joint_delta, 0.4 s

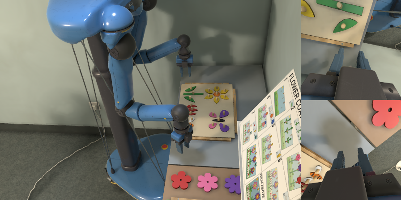R joints 20 -16 128 0 -112 13, 309 -300 72, 0 0 -100, -54 -84 0, 35. L joints 9 -28 139 0 -111 -95, 251 243 89, 0 0 -100, -100 -7 0, 34. Torso joints 665. Base. Camera 496 -1203 1185, -24 72 -65, 97 21 -13

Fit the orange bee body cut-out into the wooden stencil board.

done
